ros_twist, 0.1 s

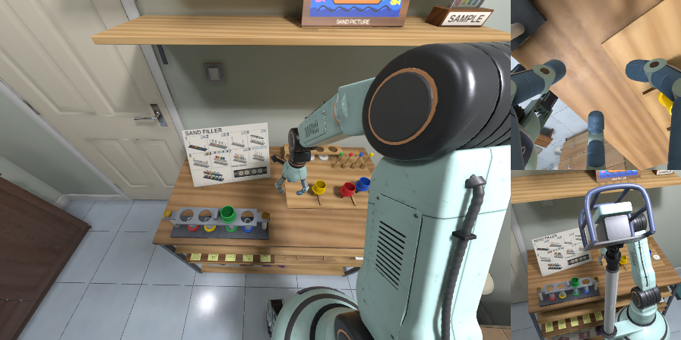R 443 68 184, -1 0 -100, 39 -92 -1, 63, tips 0 -40 147, 34 20 146, -34 20 146. Base. Head 0 50. Camera 45 210 768, 64 0 -76, 0 -100 0

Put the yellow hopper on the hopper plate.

twist: {linear: {x: 0.105, y: -0.250, z: -0.020}, angular: {x: 0.00, y: -0.03, z: -0.11}}
gripper: {position: 0.063}
thumb: {thumb_x: 0.000, thumb_y: 0.000, thumb_z: 0.000}
index: {index_x: 0.000, index_y: 0.000, index_z: 0.000}
middle: {middle_x: 0.000, middle_y: 0.000, middle_z: 0.000}
cmd_vel: {linear: {x: 0.000, y: 0.000}, angular: {z: 0.00}}
head: {pan: 0.00, tilt: 0.00}
